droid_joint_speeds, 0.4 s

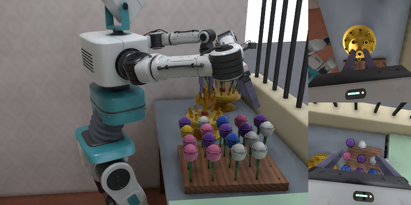R joints 111 63 -102 118 -103 87 -101, 489 -324 289, 38 -18 -91, -42 -91 0, 128. L joints 90 3 -82 73 87 -98 139, 483 -39 244, 1 -1 -100, 94 -35 1, 32. Torso joints 374. Base. Camera -320 -1118 704, 41 84 -36, 89 -45 -3

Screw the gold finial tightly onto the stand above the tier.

[0.00, 0.00, 0.00, 0.00, 0.00, 0.00, 0.00, 0.00, 0.01, 0.00, -0.03, -0.01, 0.02, 0.02, -1.99, 0.84, 0.001, 0.000, 0.000, 0.000]
